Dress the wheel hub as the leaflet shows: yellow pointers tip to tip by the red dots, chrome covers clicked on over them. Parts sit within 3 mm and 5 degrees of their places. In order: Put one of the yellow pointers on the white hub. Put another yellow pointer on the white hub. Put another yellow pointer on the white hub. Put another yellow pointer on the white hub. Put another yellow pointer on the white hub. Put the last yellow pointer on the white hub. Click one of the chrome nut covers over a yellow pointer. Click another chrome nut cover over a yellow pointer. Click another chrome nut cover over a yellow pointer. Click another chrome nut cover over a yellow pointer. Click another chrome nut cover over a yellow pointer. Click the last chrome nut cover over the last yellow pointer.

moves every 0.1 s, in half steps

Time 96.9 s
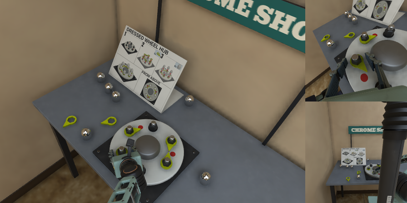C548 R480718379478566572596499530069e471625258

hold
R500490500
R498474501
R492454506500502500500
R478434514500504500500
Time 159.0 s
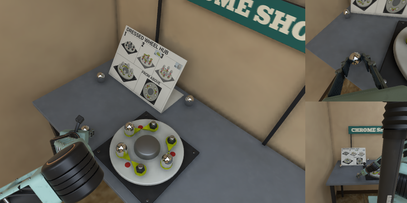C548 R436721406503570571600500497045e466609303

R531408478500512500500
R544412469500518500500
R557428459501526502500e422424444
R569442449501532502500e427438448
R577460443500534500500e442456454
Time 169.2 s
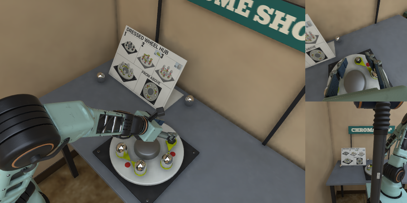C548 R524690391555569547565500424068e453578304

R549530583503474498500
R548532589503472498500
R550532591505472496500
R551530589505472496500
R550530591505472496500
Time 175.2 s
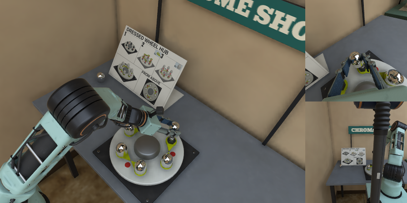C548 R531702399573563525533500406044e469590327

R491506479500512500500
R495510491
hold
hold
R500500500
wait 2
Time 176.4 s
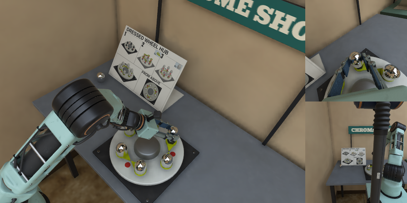C548 R530706397574563523529499404044e470591328

R500512500
R502512499
R502510499
R499510498
R498510501
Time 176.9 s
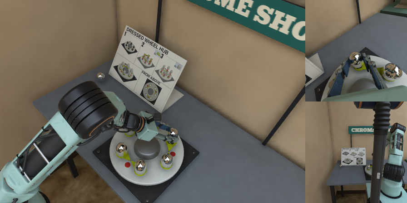C548 R530709396574563522529499404044e472593329

R500512500
R500510500
R500510500
R500510500
R500512500
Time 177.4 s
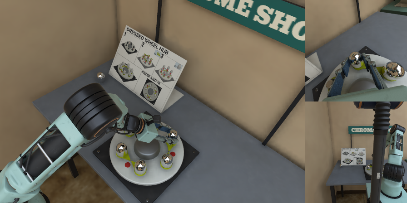C548 R531712396574563522529499404044e474595330

R500512500
R498510501
R500510500
R500512500
R500512500
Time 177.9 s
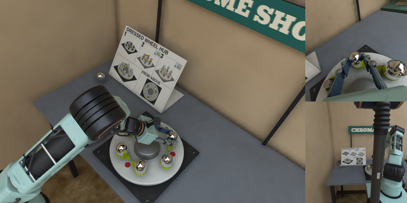C548 R531715396574563522529499404044e476598331

R500510500
R500516500
R500520500500500503500
R500524500
R500528500
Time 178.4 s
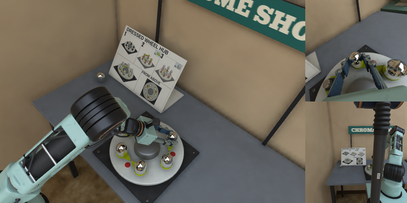C548 R531715396575562523529500404044e477599332

R500532500
R501502502500500503500
hold
hold
hold
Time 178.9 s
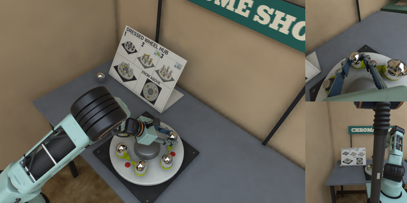C548 R531715396575562523529500404044e477598331

hold
hold
R498500501498500504500
R498496501
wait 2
R500500500500500500500
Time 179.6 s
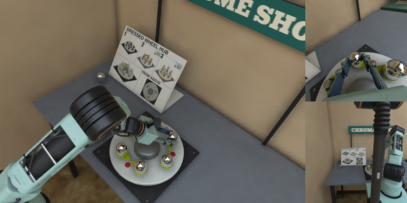C548 R531715396574563523529500404044e476598331

hold
hold
hold
R498498501500500500524
R498496501
hold
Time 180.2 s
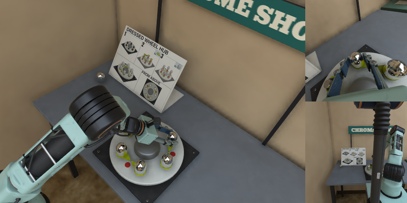C548 R530714397574563523529500404057e476597331

hold
hold
R499500498
R496494498
R490478497
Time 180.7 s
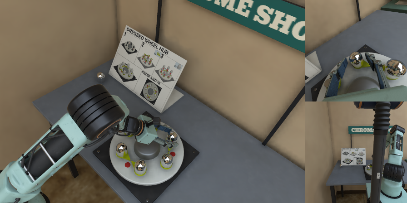C548 R530713396574563523529500404069e476597331

R476458498
R461436502500498500500
R445424510497494500500
R433426524497488500500
R425436540500484500500
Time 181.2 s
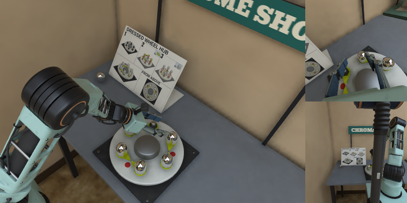C548 R516696400572563527536499407069e459583327

R421454558498480501500
R420474569498476501500
R423492580498474501500
R427504582498472501500e510510523
R430512587500472503500
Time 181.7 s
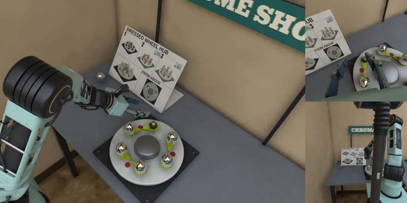C548 R495692419564565542556498417068e452580331

R433518587501472502500
R432522588500470500500
R433524587500470500500
R433524587500470503500
R433522587500470503500
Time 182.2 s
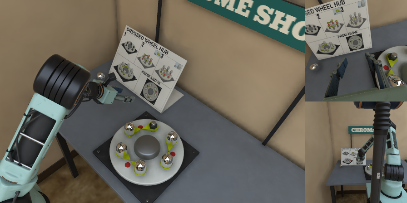C548 R476698443550566557576498435069e458588343

R433520587501470502500
R433522587501472502500
R435522586498472501500e515542549
R433524587498470501500
R433522587501470502500
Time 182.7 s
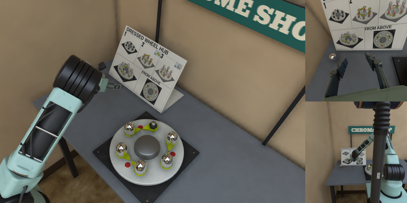C548 R457704466532567567591499458068e461598357

R432522585501470502500
R435524586500472500500
R438526583500472500500
R442530582500474503500
R452532572500478503500
